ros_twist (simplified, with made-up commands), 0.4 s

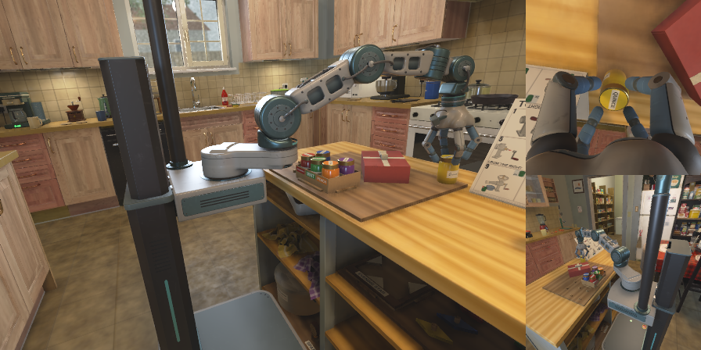R 730 -229 99, 10 -3 -99, 58 82 3, 61, tips 0 -40 157, 40 0 157, 0 40 157, -40 0 157. Base. Camera -132 -802 365, 34 88 -32, 92 -38 -6

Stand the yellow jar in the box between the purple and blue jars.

twist: {linear: {x: 0.000, y: 0.000, z: -0.024}, angular: {x: 0.00, y: 0.00, z: 0.00}}
gripper: {position: 0.049}
thumb: {thumb_x: 0.000, thumb_y: 0.011, thumb_z: 0.003}
index: {index_x: -0.009, index_y: 0.000, index_z: 0.003}
middle: {middle_x: 0.000, middle_y: -0.009, middle_z: 0.003}
ring: {ring_x: 0.007, ring_y: 0.000, ring_z: 0.003}
cmd_vel: {linear: {x: 0.000, y: 0.000}, angular: {z: 0.000}}
